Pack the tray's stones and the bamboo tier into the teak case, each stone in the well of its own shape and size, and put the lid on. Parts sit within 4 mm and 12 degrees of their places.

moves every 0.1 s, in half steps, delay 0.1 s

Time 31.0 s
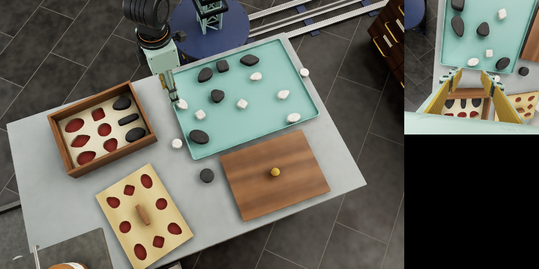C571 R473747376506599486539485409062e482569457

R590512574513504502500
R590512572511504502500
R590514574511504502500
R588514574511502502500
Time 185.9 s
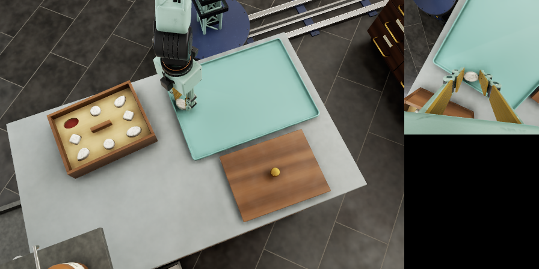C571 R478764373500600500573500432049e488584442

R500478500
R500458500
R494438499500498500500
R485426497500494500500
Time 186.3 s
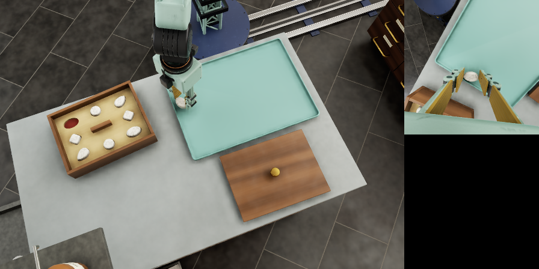C571 R478758373500600500573500432049e488579446

R466432493502488500500
R443448489502482500500
R419472484502474500500
R402486479500466500500
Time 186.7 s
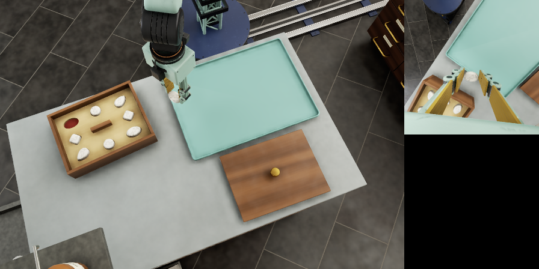C571 R472746371500600500579500438049e485575451

R391498477500462500500
R389500477500462502500
R389502477498462502500
R389500477497462505500
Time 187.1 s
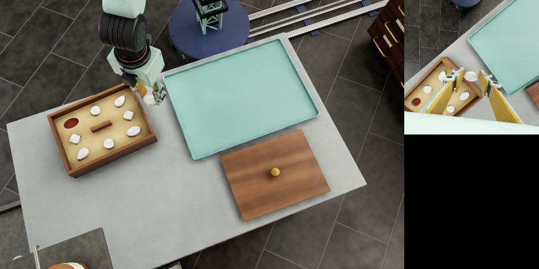C571 R450744367502600501592499461049e472579449

R389500477497462505500
R389500477499462504500
R389500477498462502500
R389500477498460502500
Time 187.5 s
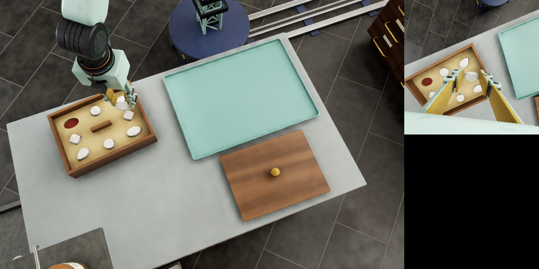C571 R425743361501600501600499492049e456588447

R389500477496460503500
R389502477497462505500
R391502477497464505500
R396504478498464502500
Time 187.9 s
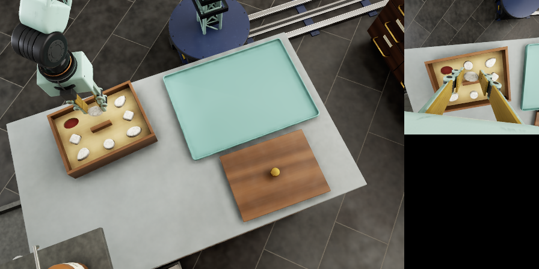C571 R405743357502600501599498517049e447594446

R411504481498468502500
R430506485496474503500
R453506491497482505500
R476506495497490505500
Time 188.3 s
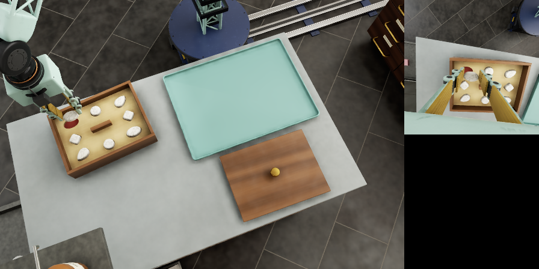C571 R386744353502600501592498540049e436605444

R493504495499496504500
hold
R500500500
hold
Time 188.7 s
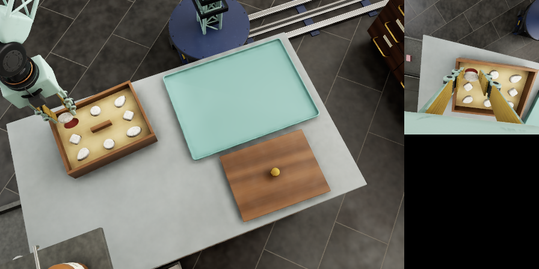C571 R383745353500600500590500544049e435606443

hold
R502506500
R502512500
R500528500500498500500
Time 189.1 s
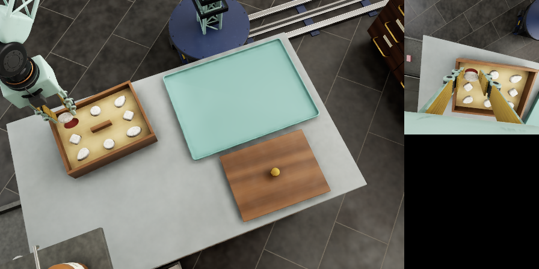C571 R382745353500600500590500544049e435606443

R500538500
R500540498
R500530500
R500520500
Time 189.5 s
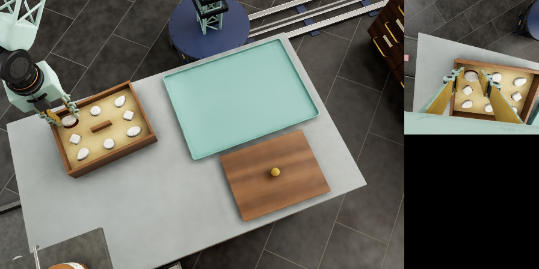C571 R383753352500600500589500545049e434610441

R500516500
R500510500
hold
R500500500
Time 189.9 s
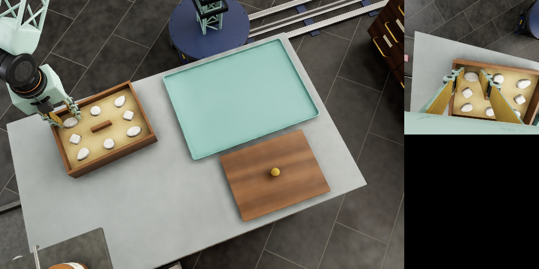C571 R382756352500600500589500545049e433611441

R500500500
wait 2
R500500500500500500514
R500500500500500500507
hold
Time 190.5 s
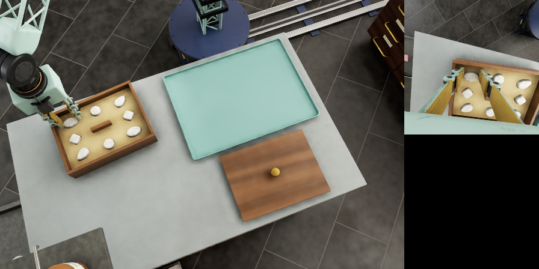C571 R382756352500600500589500545049e433611441

hold
R500498500
R500494500
R502488500
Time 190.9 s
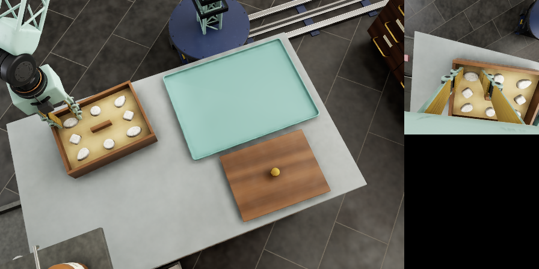C571 R382756352500600500589500545056e433611441

R508476498
R518466496
R537460491
R558464484500500500494
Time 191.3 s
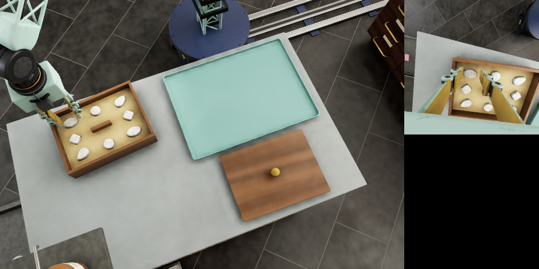C571 R386749352500600500589500545056e436607442

R581476478500502500500
R595490475
R606498471502502498500
R609498472502502498500
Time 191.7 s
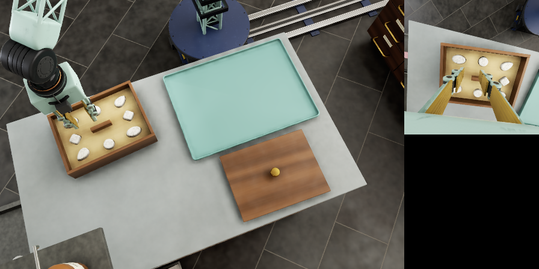C571 R405746346499600499590501543050e448602440

R609500472
R611502472500502498500
R611502472500502498500
R609500472500502498500
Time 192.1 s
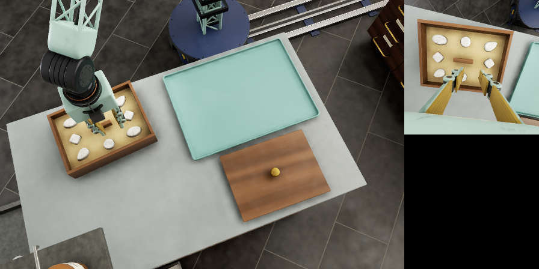C571 R425746341499600500591501542050e457600437

R608500470500502498500
R609500472502502498500
R611500472502502498500
R611500472500502498500
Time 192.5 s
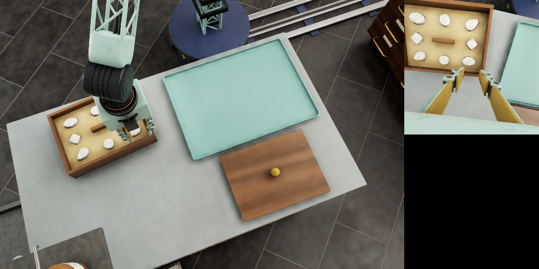C571 R448746336499600500591501541050e471599433

R609500472
R609502472500502498500
R608502470500504498500
R611502472
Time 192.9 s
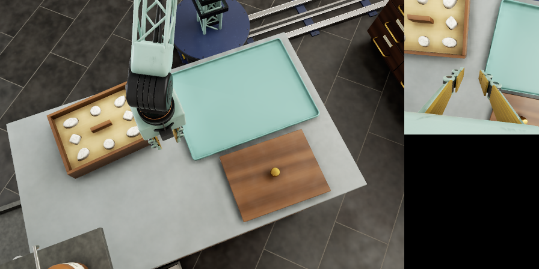C571 R471746330499600500592501539050e484600430

R609502472
R609502472499502496500
R609502472
R608500470498502498500
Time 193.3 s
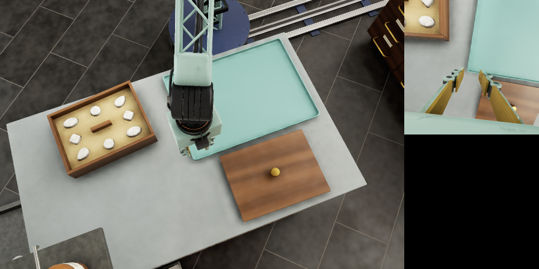C571 R496747323499600501593500537050e500605426

R611500472498502498500
R610502470500502498500
R609502472500502498500
R609502472
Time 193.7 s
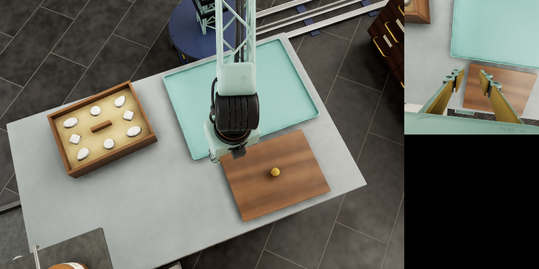C571 R516747318499600501593501536050e510609423

R611502472498502498500
R608502470
R601506474500502498500
R593508475
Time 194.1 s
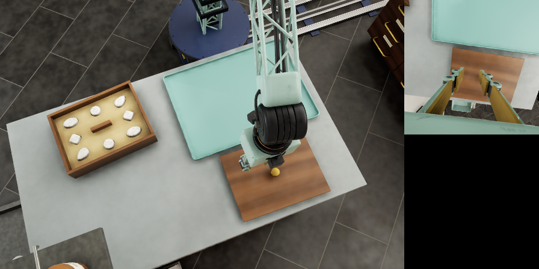C571 R539747312499600501594501535050e523617420

R574512481497502496500
R552514485497502496500
R529512492
R513510495
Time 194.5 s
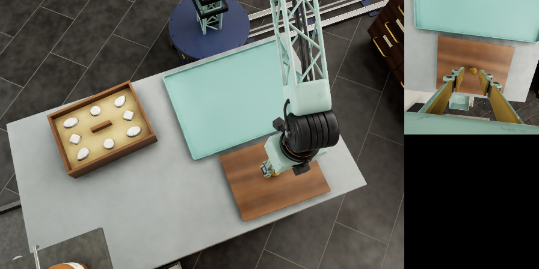C571 R554750308499600501594500533050e533626417

hold
R500498498
hold
hold
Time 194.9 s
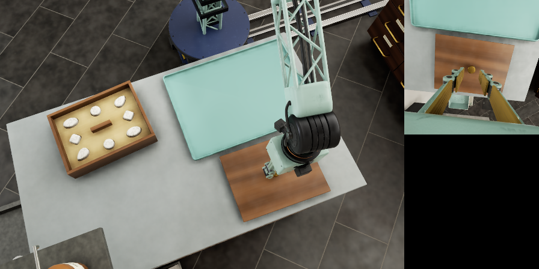C571 R554750308500600500594500533050e533626417

R498506500
R498518500
R500538500
R500552500
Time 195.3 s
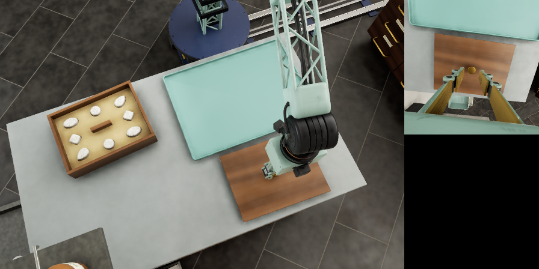C571 R554752308500600500594500533050e533627417

R500552502
R500540500
R500522500
R500512500
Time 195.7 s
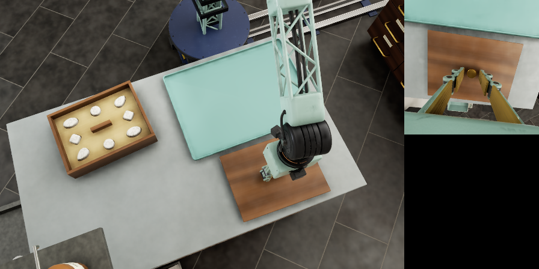C571 R554762308500600500594500533050e533632415

hold
hold
hold
R500500500500500500460
R500500500500500500460
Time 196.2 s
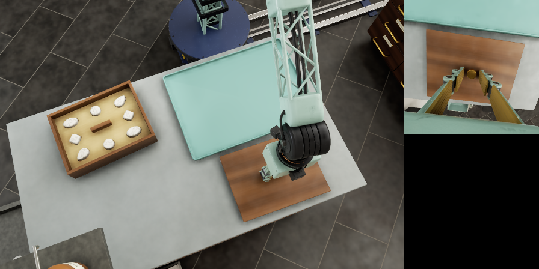C571 R554763308500600500594500533050e533632415

R500500500500500500460
R500500500500500500462
hold
hold
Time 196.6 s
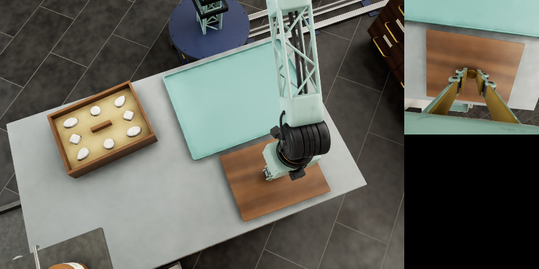C571 R554763308500600500594500533028e533632415

hold
R500494500
R500486500
R500464500
R498440500
